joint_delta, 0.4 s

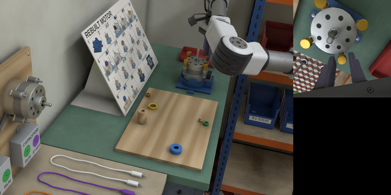R joints -35 99 76 121 76 98 57, 601 -176 112, 0 1 -100, 59 -81 0, 25. Torso joints 589. Camera 635 1193 737, 11 -84 -53, -98 -18 8

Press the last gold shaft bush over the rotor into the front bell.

R492529478482466507511503
